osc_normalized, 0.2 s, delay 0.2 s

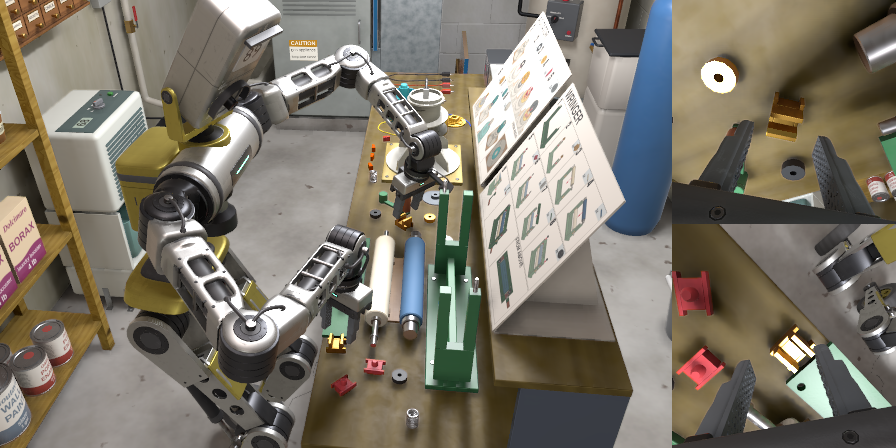R 334 -154 63, -9 -2 -100, -89 44 7, 52. L 410 308 56, -20 16 -97, -64 -77 0, 52. Base. Camera 551 -1046 949, -19 80 -57, 98 21 -3

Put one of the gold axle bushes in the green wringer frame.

[-0.016, 0.016, -0.017, 0.019, -0.036, 0.252, 0.06, 0.000, 0.000, 0.000, 0.000, 0.000, 0.000, 0.06, 0.000, 0.000, 0.000]
